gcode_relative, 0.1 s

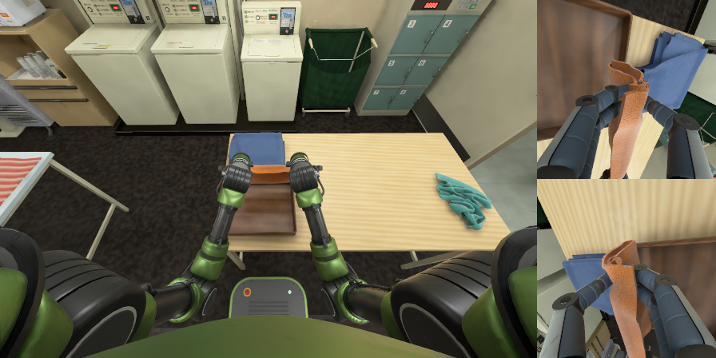R 569 -115 991, 38 0 -93, -92 7 -38, 5, tips 0 -24 144, 12 0 144, -12 -2 145. L 569 92 992, 37 0 -93, 93 6 37, 6, tips 0 23 144, 12 -1 145, -12 0 145. Base. Head 0 57. Camera 113 -6 1656, 53 0 -85, 0 -100 0

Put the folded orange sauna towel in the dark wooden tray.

T1 G91 G1 X1.0 Y0.7 Z-0.4 A0.0 B0.0 C0.0 S0.0
T2 G91 G1 X1.0 Y0.8 Z-0.5 A0.0 B0.0 C0.0 S0.5
M100 (base) -4.0 14.7 0.0
